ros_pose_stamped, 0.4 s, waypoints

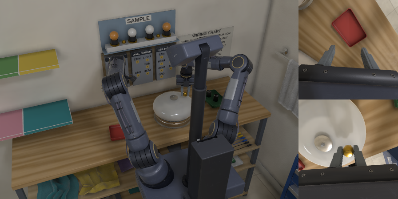R 482 -203 1040, 1 0 -100, -35 -94 0, 25. L 485 187 1108, 0 0 -100, -66 75 0, 62. Base. Camera -819 460 2042, 77 -26 -58, -34 -94 -3
right_pose: {position: {x: 0.4825, y: -0.2033, z: 1.0396}, orientation: {x: 0.984, y: -0.180, z: 0.003, w: 0.000}}
right_gripper: {position: 0.0251}
left_pose: {position: {x: 0.4851, y: 0.1871, z: 1.1080}, orientation: {x: -0.351, y: 0.936, z: 0.001, w: 0.000}}
left_gripper: {position: 0.0618}
base: {forward: 0.0000, left: 0.0000, turn_left: 0.000}

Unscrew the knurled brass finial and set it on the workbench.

right_pose: {position: {x: 0.4368, y: -0.2853, z: 0.9945}, orientation: {x: 0.894, y: -0.448, z: -0.001, w: 0.001}}
right_gripper: {position: 0.0221}
left_pose: {position: {x: 0.4947, y: 0.0868, z: 1.0980}, orientation: {x: -0.222, y: 0.975, z: 0.000, w: 0.002}}
